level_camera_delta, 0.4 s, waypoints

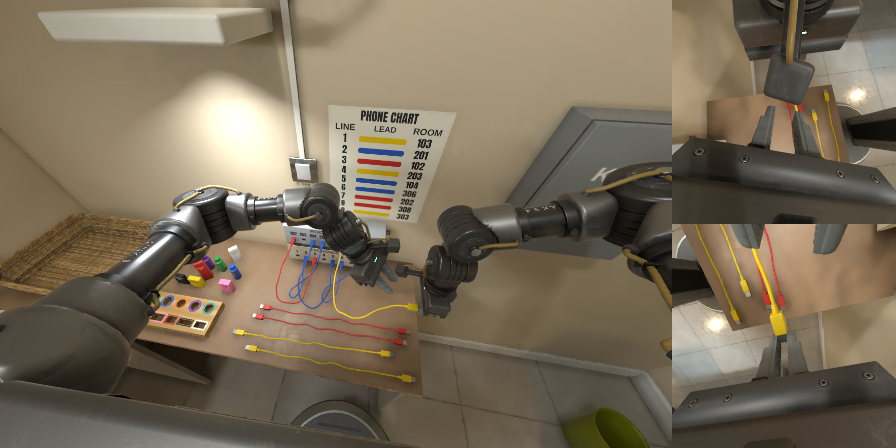R 233 587 259, 1 100 0, 17 0 99, 10. L 141 531 299, 60 78 -18, -46 15 -87, 25. Base. Camera 1573, 0 72 70, 100 0 0

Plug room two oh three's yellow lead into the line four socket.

R500500500500500500490 L533508472481473486500 B500500500
